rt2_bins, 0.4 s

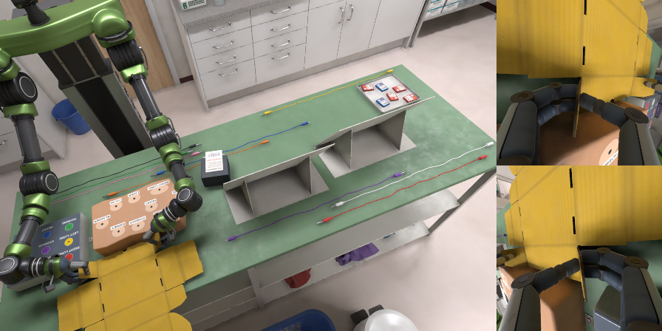R 739 -201 47, 25 55 -80, -6 -82 -57, 0, tips 0 -5 128, 12 8 130, -12 9 127. L 741 55 47, 19 -57 -80, -2 -82 57, 0, tips 0 6 128, 12 -8 130, -12 -8 130. Base. Camera 1289 302 1078, -57 17 -81, 41 91 -9

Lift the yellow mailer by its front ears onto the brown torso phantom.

0 128 128 162 128 128 128 255 128 128 128 128 128 128 128 128 128 128 128 162 128 128 128 255 128 128 128 128 128 128 128 128 128 128 128 128
